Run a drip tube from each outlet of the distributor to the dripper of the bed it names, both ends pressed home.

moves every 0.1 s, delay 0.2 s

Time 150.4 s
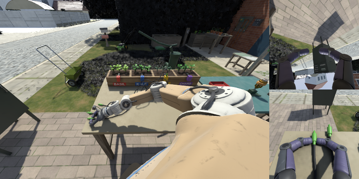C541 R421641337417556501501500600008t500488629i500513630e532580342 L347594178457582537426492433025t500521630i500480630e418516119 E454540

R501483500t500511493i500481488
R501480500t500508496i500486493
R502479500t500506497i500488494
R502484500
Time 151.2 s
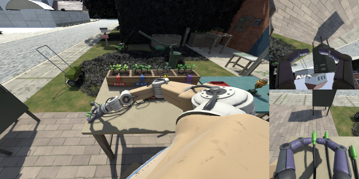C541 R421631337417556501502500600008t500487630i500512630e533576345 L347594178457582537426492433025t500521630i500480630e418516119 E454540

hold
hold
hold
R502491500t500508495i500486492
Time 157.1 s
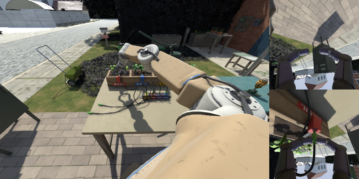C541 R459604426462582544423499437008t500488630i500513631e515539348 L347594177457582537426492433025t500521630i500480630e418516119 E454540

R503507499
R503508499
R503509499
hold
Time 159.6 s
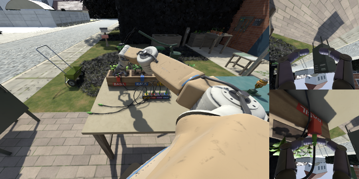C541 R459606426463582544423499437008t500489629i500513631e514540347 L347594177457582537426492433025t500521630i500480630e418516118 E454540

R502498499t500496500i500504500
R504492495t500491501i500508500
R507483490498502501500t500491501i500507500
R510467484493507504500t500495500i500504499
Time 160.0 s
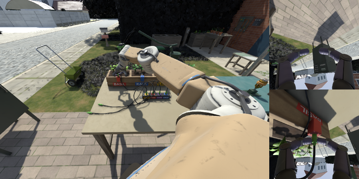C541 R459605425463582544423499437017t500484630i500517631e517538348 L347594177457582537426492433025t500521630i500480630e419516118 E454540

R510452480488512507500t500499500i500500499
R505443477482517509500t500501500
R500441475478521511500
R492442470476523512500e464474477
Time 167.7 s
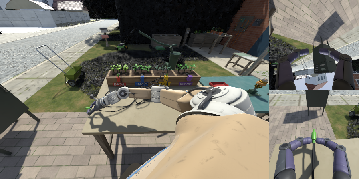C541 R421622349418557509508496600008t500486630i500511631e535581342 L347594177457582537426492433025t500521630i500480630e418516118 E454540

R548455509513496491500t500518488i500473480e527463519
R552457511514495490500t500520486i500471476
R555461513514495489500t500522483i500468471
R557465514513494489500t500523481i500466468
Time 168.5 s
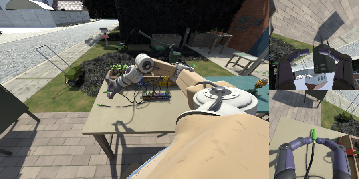C541 R460592359431569523491461592008t500487630i500511631e561553351 L347594177457582537426492433025t500521630i500480630e418516118 E454540

R561477519512494488500e541472487
R560480519511494488500e537479485
R562482520510493487500
R562483521510493487500
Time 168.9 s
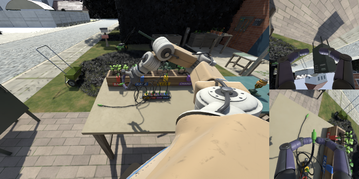C541 R484583367441575530477448582008t500487630i500511631e578542346 L347594178457582537426492433025t500521630i500480630e418516119 E454540

R556486519509494488500
R545490515507495490500
R536492513506495492500
R534493513505496492500t500521484i500469473e514493486
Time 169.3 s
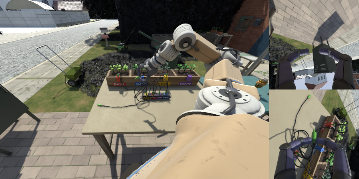C541 R510577376452580536459443571008t500487630i500511631e590538338 L347594178457582537426492433025t500521630i500480630e417516119 E454540

R542493516506496491500t500518487i500472478e518485480
R554493520508494488500t500514490i500477483e524474471
R560493522509493486500t500511492i500481487e523464465
R560493523508493486500t500514491i500478484e516458465
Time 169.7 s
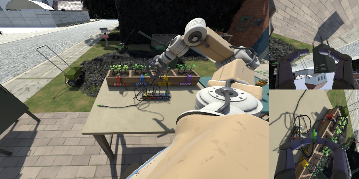C541 R525575382458582539448443564008t500487630i500511631e599532329 L347594178457582537426492433025t500521630i500480630e418516118 E454540

R561495525508492486500t500516489i500475481e509466472
R560497525508492486500t500519487i500472477e505480481
R561499526507492486500t500521484i500469473
R561502526507493485500t500523482i500467469
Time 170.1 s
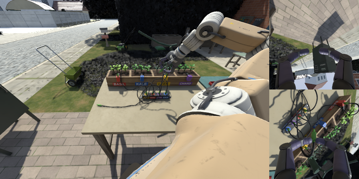C541 R550573392470584545431448551008t500487630i500511631e603519318 L347594178457582537426492433025t500521630i500480630e417516119 E454540

R560504526507493485500t500523481i500466468
R559506526506493485500
R558508527505492485500
R556511528505492484500
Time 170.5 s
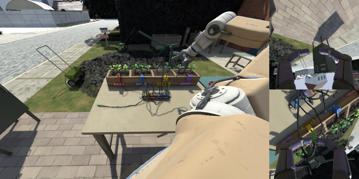C541 R578574405483585550415462536008t500487630i500511631e602516317 L347594178457582537426492433025t500521630i500480630e417516119 E454540

R555515528504493484500
R554518528504493484500
R552522528504493484500
R549527529503493484500
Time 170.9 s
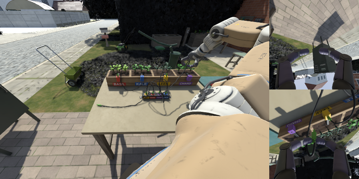C541 R599579416494584553406477525008t500487630i500511631e597518325 L347594178457582537426492433025t500521630i500480630e417516119 E454540

R539529524502495487500
R529530518502497491500
R521528513502498494500
R513523507501499496500
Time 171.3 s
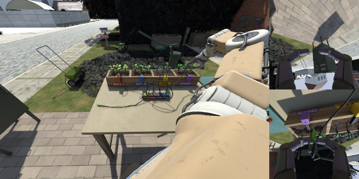C541 R618590426505583556401496515008t500487630i500511631e590528336 L347594178457582537426491433025t500521630i500480630e417516118 E454540

R506516503
R502507500
Rt500520485i500469474
Rt500517488i500473479
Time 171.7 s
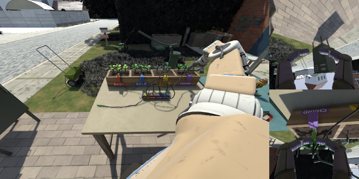C541 R623598430508582556401500513008t500487630i500511631e587534339 L347594178457582537426491433025t500521630i500480630e417516118 E454540

Rt500513491i500478485
Rt500511492i500481487
hold
hold
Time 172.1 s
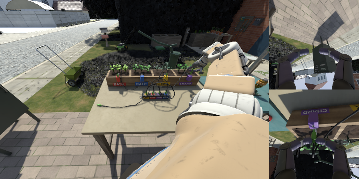C541 R623598430508582557401500514008t500487630i500511631e588534339 L347594178457582537426491433025t500521630i500480630e417516118 E454540

hold
R502501498502500500500
R503504497503500500500
R502505497
R500504498
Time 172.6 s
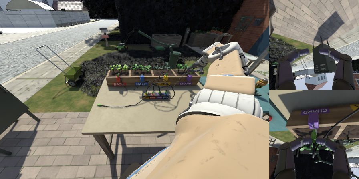C541 R623599429508581558401500514008t500487630i500511631e589535338 L347594178457582537426491433025t500521630i500480630e417516118 E454540

R500503498
R500502498
R500502499
R500503499
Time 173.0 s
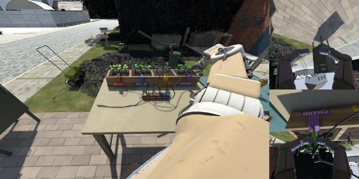C541 R623602429508580559401500514008t500487630i500511631e590536338 L347594178457582537426491433025t500521630i500480630e417516118 E454540

hold
Rt500514491i500478484
R501501499t500517489i500475481
Rt500519487i500472477
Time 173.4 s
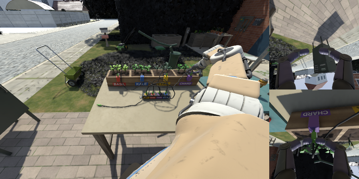C541 R623602429508580559401500514008t500487630i500511631e590537338 L347594178457582537426491433025t500521630i500480630e417516119 E454540

Rt500521485i500469474
R500502499t500524481i500466468
R500503499
R501505499
R501507499
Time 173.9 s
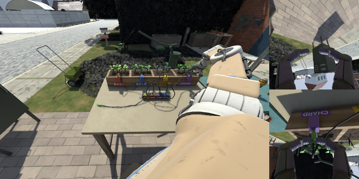C541 R623603429508580559401500514008t500487630i500511631e590537338 L347594178457582537426492433025t500521630i500480630e417516119 E454540

R501508498
R501510498
R501510499
hold
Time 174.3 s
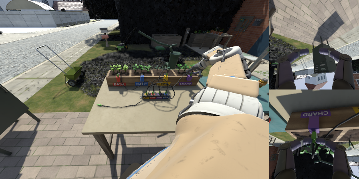C541 R624603430508580560401500514008t500487630i500512631e590538338 L347594178457582537426492433025t500521630i500480630e417516119 E454540

hold
hold
R501511498
R501512498
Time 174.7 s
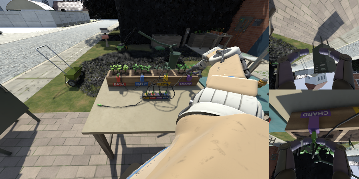C541 R624604430508580560401500514008t500487630i500512631e590538339 L347594178457582537426492433025t500521630i500480630e417516119 E454540

R501513497
R501515497
R501516498
R502515498
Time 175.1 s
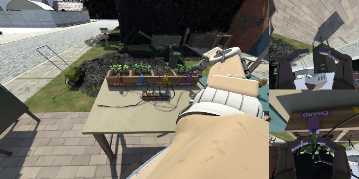C541 R624605430508580560401500514008t500487630i500512631e590539339 L347594178457582537426492433025t500521630i500480630e418516119 E454540

R502512498
R502510498
hold
hold
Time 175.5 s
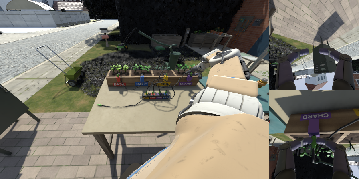C541 R624607429508580560401500514008t500487630i500512631e590540338 L347594178457582537426492433025t500521630i500480630e418516119 E454540

hold
R501506499t500513492i500479487
R500503500t500499500i500499500
R500501500t500498500i500502500
R500500500t500496500i500504500
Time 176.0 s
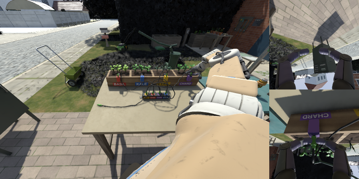C541 R624607429508580559401500514008t500487630i500511631e590539339 L347594178457582537426492433025t500521630i500480630e418516119 E454540

R500498501t500490501i500511500
R500496500t500491500i500511500
R500493499t500496500i500506500
R501491498
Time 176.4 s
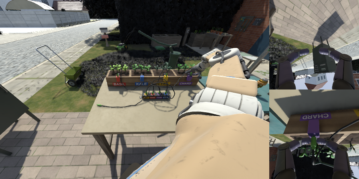C541 R623607429508580559401500514025t500478630i500520631e589539338 L347594178457582537426491433025t500521630i500480630e417516118 E454540

R501489498
R500489498t500501500
R500491498
hold
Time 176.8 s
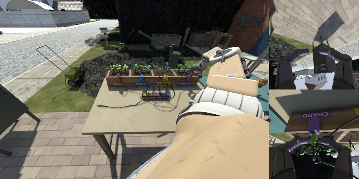C541 R623604429508580559401500514027t500478630i500522631e590537338 L347594178457582537426491433025t500521630i500480630e417516118 E454540

hold
hold
hold
R500498500t500504500i500495500
R500498501
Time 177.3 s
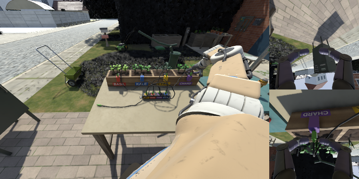C541 R623603429508580559401500514026t500478630i500522631e590537338 L347594178457582537426491433025t500521630i500480630e417516118 E454540

Rt500504500i500495500
Rt500503500i500495500
Ri500495500
R500498499t500503500i500495500
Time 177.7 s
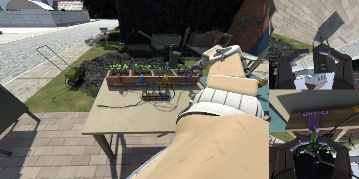C541 R623603430508580559401500514016t500483630i500516631e589537338 L347594178457582537426491433025t500521630i500480630e417516118 E454540

Rt500503500i500495500
Rt500504500i500495500
Rt500504500i500495500
Rt500503498i500493496
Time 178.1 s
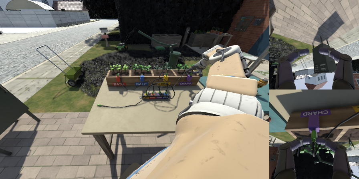C541 R623603430508580559401500514008t500486630i500511631e589537338 L347594178457582537426491433025t500521630i500480630e417516118 E454540

Rt500512490i500479484
Rt500520483i500469471
Rt500522482i500468470
Rt500520485i500470475
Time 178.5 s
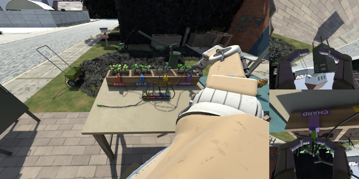C541 R623602430508580559401500514008t500486630i500511631e589537338 L347594178457582537426491433025t500521630i500480630e417516118 E454540

R500500499t500517488i500474480
R500502499t500514491i500478485
R500504498
R501506498t500516489i500475482
R501507498t500518487i500472478
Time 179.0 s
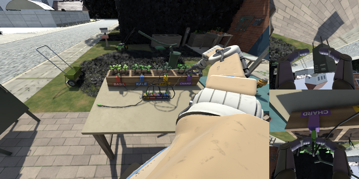C541 R624603430508580559401500514008t500486630i500511631e589537339 L347594178457582537426492433025t500521630i500480630e417516119 E454540

R501509498t500520485i500470475
R501511498t500522483i500467471
R501512498t500524481i500465467
R501514498
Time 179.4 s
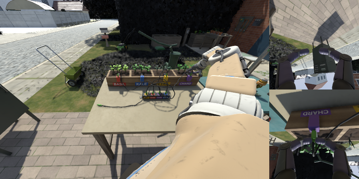C541 R624603430508580560401500514008t500487630i500511631e589538339 L347594178457582537426492433025t500521630i500480630e417516119 E454540

R501515498
R501516497
R501518497
R501519497
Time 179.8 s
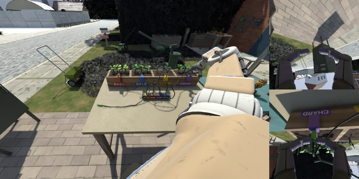C541 R624603431509579560401500514008t500487630i500511631e590538340 L347594178457582537426492433025t500521630i500480630e418516120 E454540

R502517499
hold
hold
hold
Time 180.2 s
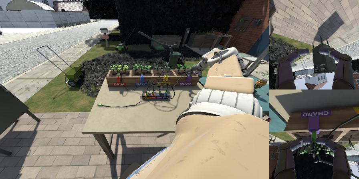C541 R624604431508579560401500513008t500487629i500511631e590539340 L347594178457582537426492433025t500521630i500480630e418516120 E454540

R501510499
R501503500
R501499500
R501495500
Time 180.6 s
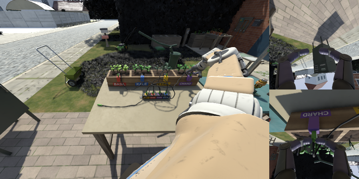C541 R624604430508580559401500514008t500487630i500511631e589538339 L347594178457582537426491433025t500521630i500480630e418516119 E454540

hold
hold
hold
R500496500t500519486i500471476
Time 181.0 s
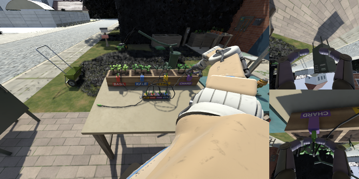C541 R623604429508581559401500514007t500487630i500511632e589537338 L347594178457582537426491433025t500521630i500480630e417516118 E454540

Rt500507496i500488494
Rt500499500i500501500
Rt500497500i500503500
R499493497t500495500i500506500e504494496
R497491492500500501500t500492500i500510500e509488491
R497489489i500507499
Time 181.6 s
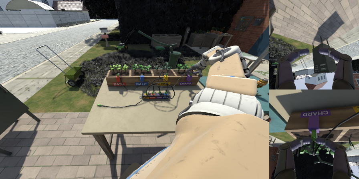C541 R623603429508581559401500514012t500484631i500513632e590536338 L347594178457582537426491433025t500521630i500480630e417516118 E454540

R493487483499502502500t500497499
R487482476497504504500
R484478471496504505500
R477475466494505508500
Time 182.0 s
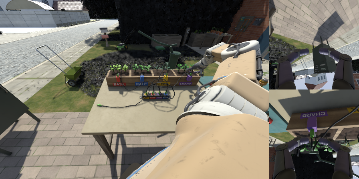C541 R620598423507582557401497516025t500479630i500520631e596528331 L347594178457582537426491433025t500521630i500480630e417516118 E454540

R466472460492508512500
R456470458490510514500
R450471458489510515500
R448475462489510515500
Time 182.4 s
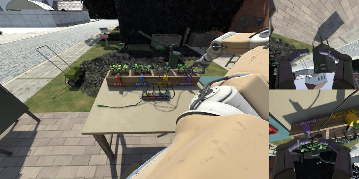C541 R607588408501587549405485528025t500479630i500520631e601516319 L347594178457582537426491433025t500521630i500480630e417516119 E454540

R444478464489510515500
R442482466489510515500
R440485467489510515500
R438488469489510515500
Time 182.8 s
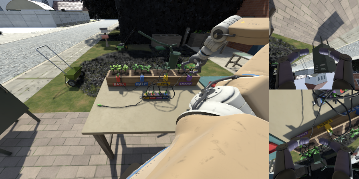C541 R585579392489593536415473545025t500479630i500520631e602510313 L347594178457582537426491433025t500521630i500480630e417516119 E454540

R436491471489510515500
R435494473489510515500
R435496475490510516500
R433499477489511516500
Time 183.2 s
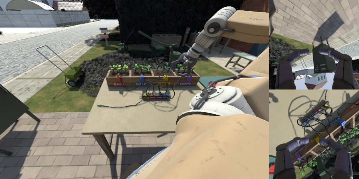C541 R559576380476594526429465561025t500479630i500520631e602512315 L347594178457582537426491433025t500521630i500480630e417516119 E454540

R434502479489510515500
R434505481489510515500
R433507482490510516500
R434510484490510516500
